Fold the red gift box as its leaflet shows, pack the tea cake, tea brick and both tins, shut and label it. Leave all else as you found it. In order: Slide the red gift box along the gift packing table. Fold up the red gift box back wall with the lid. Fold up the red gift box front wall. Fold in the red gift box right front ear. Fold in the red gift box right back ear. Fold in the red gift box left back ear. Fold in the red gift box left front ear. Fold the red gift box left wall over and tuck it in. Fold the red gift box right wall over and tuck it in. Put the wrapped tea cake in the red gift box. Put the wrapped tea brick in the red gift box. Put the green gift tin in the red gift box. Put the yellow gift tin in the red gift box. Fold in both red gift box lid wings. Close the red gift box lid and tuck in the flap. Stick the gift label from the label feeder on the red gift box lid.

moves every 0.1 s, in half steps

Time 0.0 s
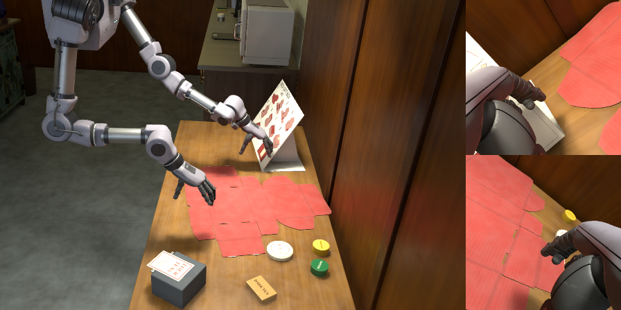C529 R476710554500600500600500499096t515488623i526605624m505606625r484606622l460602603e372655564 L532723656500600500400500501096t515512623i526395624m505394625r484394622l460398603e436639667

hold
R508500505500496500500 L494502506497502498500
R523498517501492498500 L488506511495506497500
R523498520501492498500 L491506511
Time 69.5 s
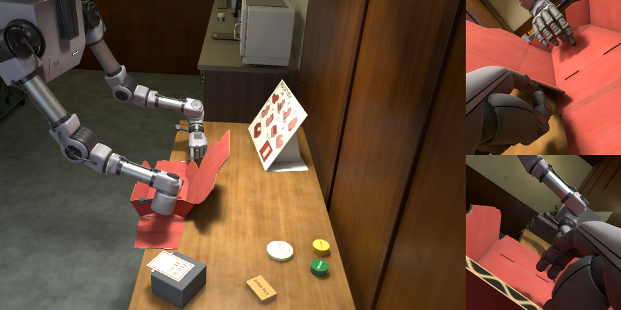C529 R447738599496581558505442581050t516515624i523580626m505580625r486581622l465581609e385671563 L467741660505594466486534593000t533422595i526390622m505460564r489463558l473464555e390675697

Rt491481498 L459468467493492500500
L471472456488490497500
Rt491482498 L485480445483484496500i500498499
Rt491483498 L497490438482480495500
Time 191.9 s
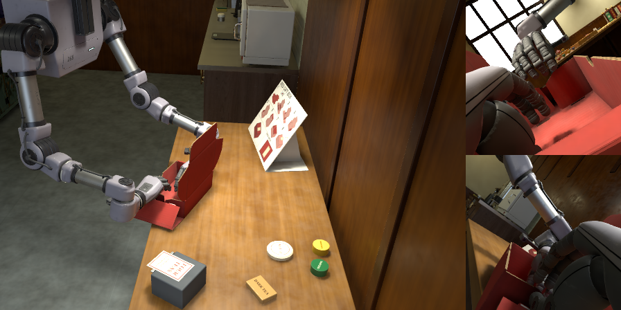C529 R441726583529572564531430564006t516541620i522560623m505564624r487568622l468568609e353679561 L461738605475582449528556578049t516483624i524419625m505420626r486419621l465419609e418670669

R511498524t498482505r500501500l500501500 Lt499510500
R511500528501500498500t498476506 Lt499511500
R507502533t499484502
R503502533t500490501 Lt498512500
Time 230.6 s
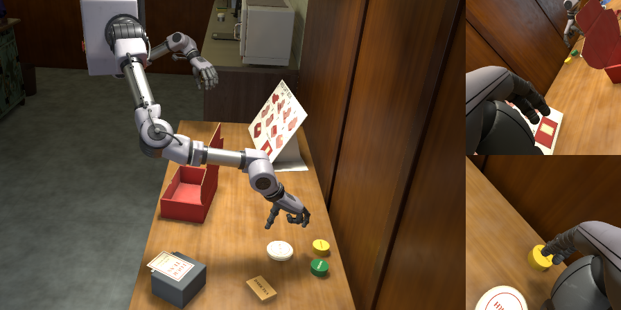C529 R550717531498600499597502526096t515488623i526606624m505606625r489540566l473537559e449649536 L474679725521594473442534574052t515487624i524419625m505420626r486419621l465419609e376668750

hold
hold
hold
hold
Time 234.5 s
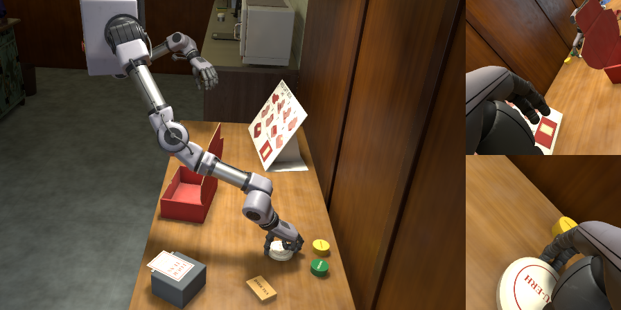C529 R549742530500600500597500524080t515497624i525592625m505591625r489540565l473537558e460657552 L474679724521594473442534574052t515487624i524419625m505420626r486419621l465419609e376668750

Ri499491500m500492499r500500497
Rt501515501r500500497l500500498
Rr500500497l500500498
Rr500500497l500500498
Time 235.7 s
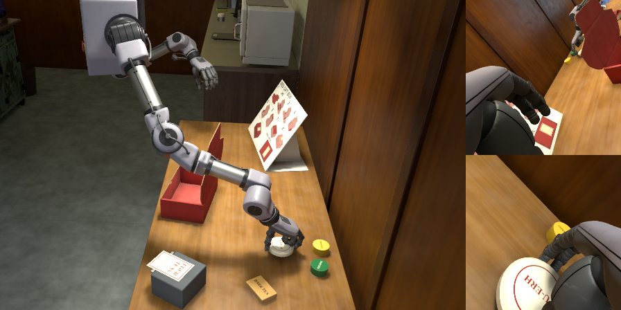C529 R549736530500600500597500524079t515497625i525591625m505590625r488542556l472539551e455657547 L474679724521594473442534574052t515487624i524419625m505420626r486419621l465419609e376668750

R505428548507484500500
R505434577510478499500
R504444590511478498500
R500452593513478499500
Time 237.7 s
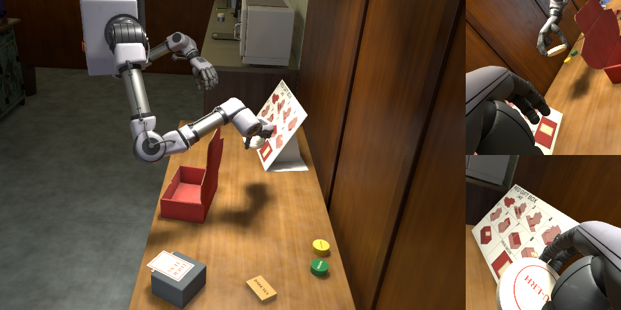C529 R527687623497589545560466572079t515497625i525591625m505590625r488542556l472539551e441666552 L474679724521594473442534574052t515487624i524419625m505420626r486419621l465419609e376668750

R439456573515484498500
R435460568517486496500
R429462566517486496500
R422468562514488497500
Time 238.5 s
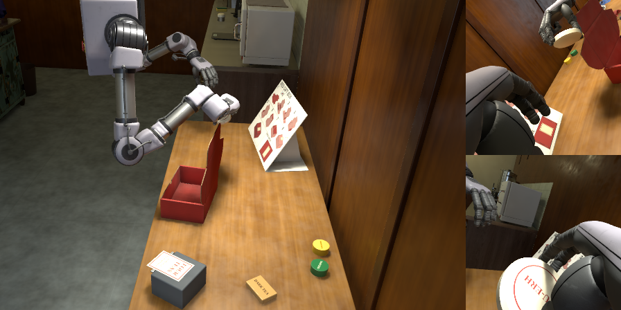C529 R493677648491580559549453573079t515497625i525591625m505590625r488542556l472539551e418678570 L474679724521594473442534574052t515487624i524419625m505420626r486419621l465419609e376668750

R416558494491512513500
R429568478486516515500
R439574466479518515500
R448576455474520514500
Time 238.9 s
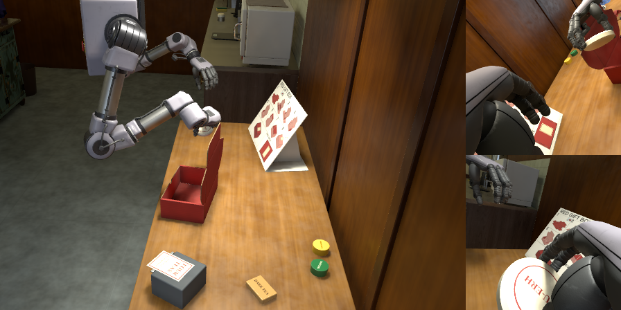C529 R477691644489585552562465571079t514497625i525591625m505590625r488543556l472540551e394676578 L474679724521594473442534574052t515487624i524419625m505420626r486419621l465419609e376668750

R457572449472520511500
R470556457477516507500
R485526479486508503500
R499506494
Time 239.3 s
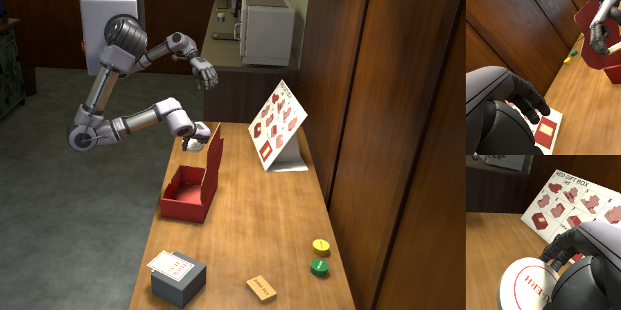C529 R470702635489591539571480567079t514497625i525591625m505590625r488543556l472540551e382671581 L474679724521594473442534574052t515487624i524419625m505420626r486419621l465419609e376668750

hold
hold
Rt502515501
hold
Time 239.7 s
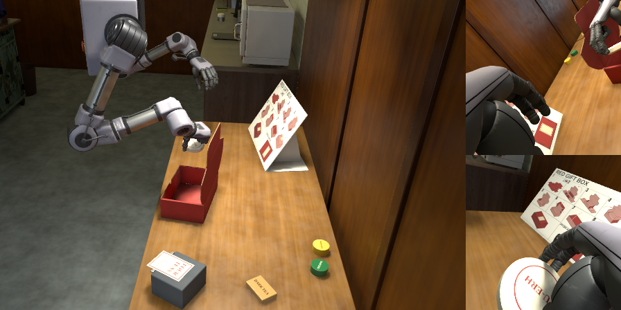C529 R471702635489591539571480567079t514497624i525591625m505590625r488543556l472540551e382671581 L474679724521594473442534574052t515487624i524419625m505420626r486419621l465419609e376668750

R501498503
hold
R501500503
hold
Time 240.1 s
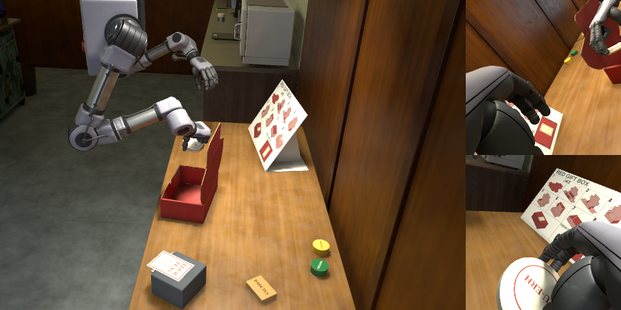C529 R471702636489591539571480568079t515497624i525591625m505590625r488543556l472540551e382672583 L474679724521594473442534574052t515487624i524419625m505420626r486419621l465419609e376668750

hold
R493522474487506501500
R487544446473514502500
R485550434467518500500
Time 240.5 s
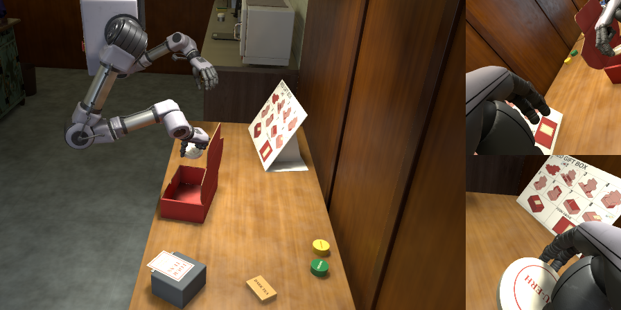C529 R470707630490595531574487566079t515497624i525591625m505590625r488543556l472540551e379670582 L474679724521594473442534574052t515487624i524419625m505420626r486419621l465419609e376668750

R495540433466518497500
R509528434467516493500
R516520434466514490500
R515510450473510490500
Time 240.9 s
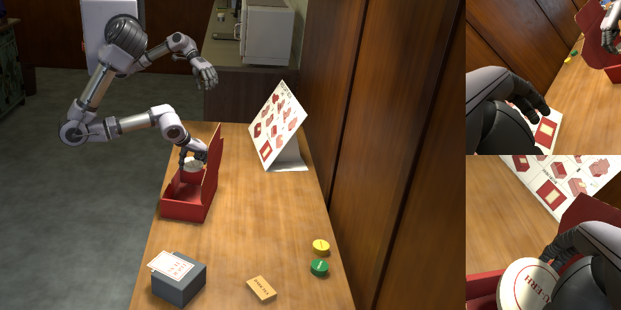C529 R471714614497600506582499557079t515497624i525591625m505590625r488543556l472540551e375668583 L474679724521594473442534574052t515487624i524419625m505420626r486419621l465419609e376668750

R515504469482506491500
R510502485
hold
R501498498498500499500
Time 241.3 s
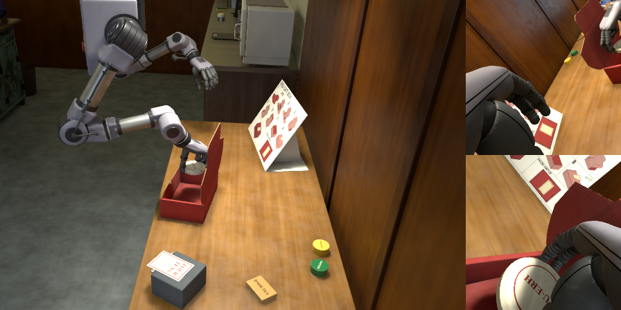C529 R473715611500600501583500556079t515497624i525591625m505590625r488543556l472540551e374668583 L474679724521594473442534574052t515487624i524419625m505420626r486419621l465419609e376668750

hold
hold
R500520500500502500500
R497542501
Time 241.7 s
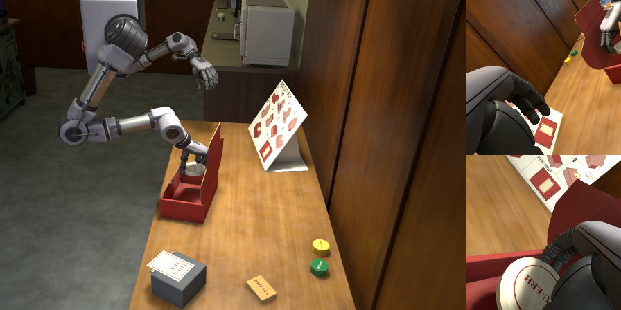C529 R473717610500600500583500555079t515497624i525591625m505590625r488543556l472540551e374668584 L474679724521594473442534574052t515487624i524419625m505420626r486419621l465419609e376668750

R497562501
R499572502
R500574500
R500572500
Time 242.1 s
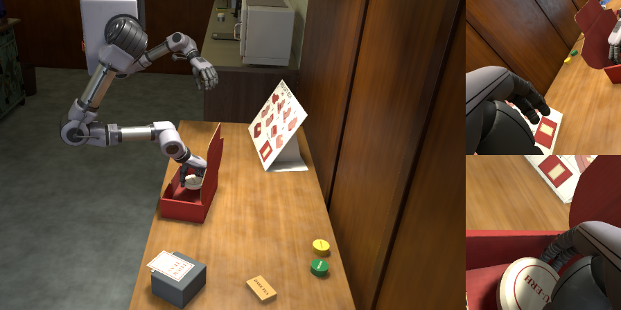C529 R472733611500600500583500555079t515497624i525591625m505590625r488543556l472540551e375668585 L474679724521594473442534574052t515487624i524419625m505420626r486419621l465419609e376668750

R500556500
R500542500
R500526500
R500514500
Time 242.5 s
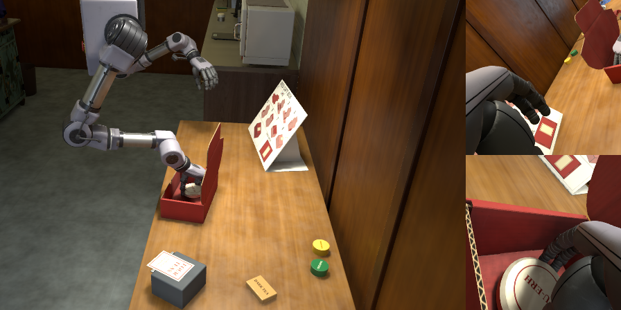C529 R472740611500600500583500555079t515497624i525591625m505590625r488543556l472540551e377669585 L474679724521594473442534574052t515487624i524419625m505420626r486419621l465419609e376668750

R500506500
hold
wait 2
Rt500507501i500496501m500497500
Rt501500500i500499500m500499500
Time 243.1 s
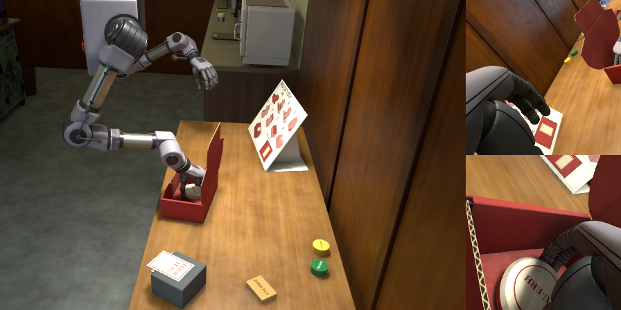C529 R472741611500600500583500555079t515497624i525591625m505590625r488543556l472540551e377670585 L474679724521594473442534574052t515487624i524419625m505420626r486419621l465419609e376668750

Rt500499500i500501500m500501500
hold
Rt500500501i500501500m500501500
Ri500501500m500501500
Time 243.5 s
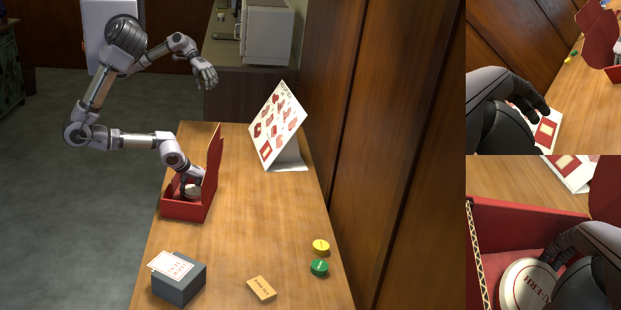C529 R472741611500600500583500555083t515494624i525593625m505592625r488543556l472540551e377670585 L474679724521594473442534574052t515487624i524419625m505420626r486419621l465419609e376668750

Rt500496500i501505500m500506500
Rt500494498i501509500m500510500r500498504l500499504
Ri501507500r500497506
Rt500499500r500497507l500499504
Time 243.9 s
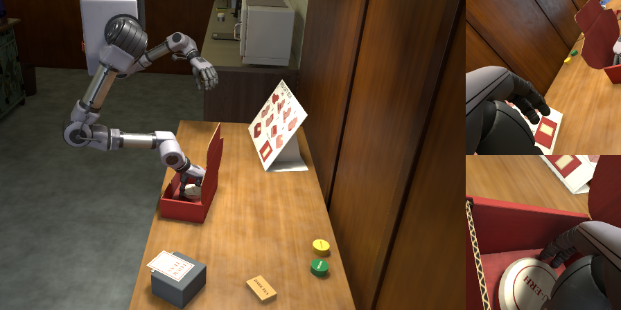C529 R472741611500600500583500555096t515489623i526601625m505601626r488541560l473539554e377669585 L474679724521594473442534574052t515487624i524419625m505420626r486419621l465419609e376668750

Rr500499506l500499504
Rt500503501l500499504
Rl500499503
Rr500500501
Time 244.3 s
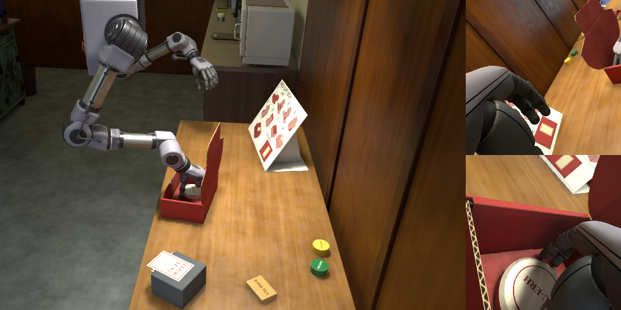C529 R472741611500600500583500555096t515491624i526602625m505602626r489540565l473538558e377669585 L474679724521594473442534574052t515487624i524419625m505420626r486419621l465419609e376668750

R500494500
R500484500l500500501
R500468500
R500450500
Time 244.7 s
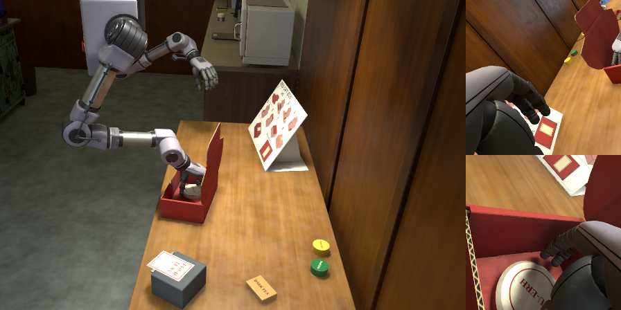C529 R472738611500600500583499555095t515492624i526602625m505602626r489540566l473538560e376669585 L474679724521594473442534574052t515487624i524419625m505420626r486419621l465419609e376668750

R500436500
R498428499
R500432504503494499500
R502444515512480496500
